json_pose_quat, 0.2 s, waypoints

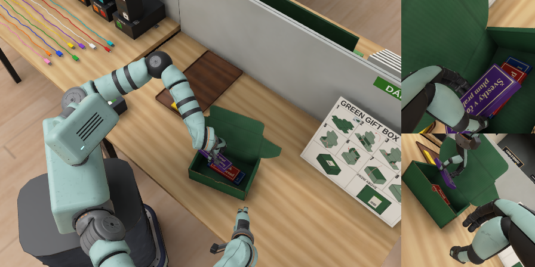R 501 -278 163, 12 22 -97, 48 84 26, 36, tips 13 15 104, 17 63 105, 4 64 105. L 510 2 122, -19 -7 -98, -85 -48 21, 45, tips 12 -10 104, 18 -68 105, 4 -68 105. Base. Camera 275 -615 1356, 15 50 -85, 96 -29 -1
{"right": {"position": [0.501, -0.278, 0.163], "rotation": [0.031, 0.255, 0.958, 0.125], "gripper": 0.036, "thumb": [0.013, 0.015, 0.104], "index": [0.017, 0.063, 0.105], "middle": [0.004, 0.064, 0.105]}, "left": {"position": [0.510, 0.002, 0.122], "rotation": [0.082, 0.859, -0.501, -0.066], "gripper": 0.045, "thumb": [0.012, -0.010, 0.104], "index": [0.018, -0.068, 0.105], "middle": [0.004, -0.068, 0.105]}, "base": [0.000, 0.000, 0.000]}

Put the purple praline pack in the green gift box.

{"right": {"position": [0.501, -0.278, 0.164], "rotation": [0.032, 0.254, 0.958, 0.125], "gripper": 0.037, "thumb": [0.013, 0.014, 0.104], "middle": [0.004, 0.063, 0.104]}, "left": {"position": [0.537, -0.017, 0.104], "rotation": [0.041, 0.880, -0.473, -0.031], "gripper": 0.030, "thumb": [0.014, -0.022, 0.103], "index": [0.018, -0.060, 0.104], "middle": [0.004, -0.063, 0.104]}}
